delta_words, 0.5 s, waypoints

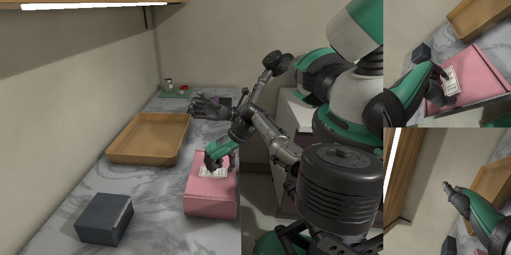R 3 347 785, -70 -30 -65, -68 2 73, 0, tips 64 96 80, 23 80 105, 5 84 111, -13 78 105, -32 68 91. L 62 473 569, 4 100 -1, 100 -4 -5, 32, tips 16 -10 123, 16 -69 124, 6 -43 73, -10 -40 64, -21 -39 58. Base. Camera 564, -3 48 88, 100 5 0

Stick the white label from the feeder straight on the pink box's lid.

R right 0t500500501i500501500m500500500r500500500l500500500 L right 5 down 2 near 1 tipaway 0 open 1t500492501i499484501m500500502r500500502l500500501 B500500500
